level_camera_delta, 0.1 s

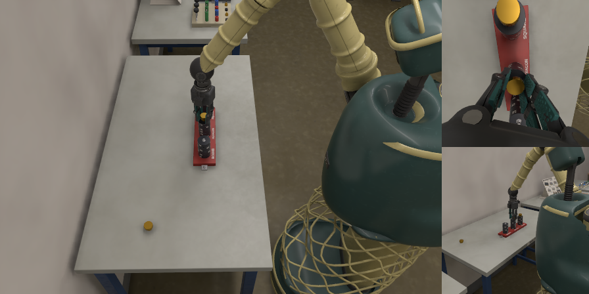R -61 1027 1012, 0 100 0, 94 0 -35, 29. Base. Camera 1153, 0 77 64, 100 -1 0

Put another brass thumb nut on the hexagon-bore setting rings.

R501496496500500500510 B500500500
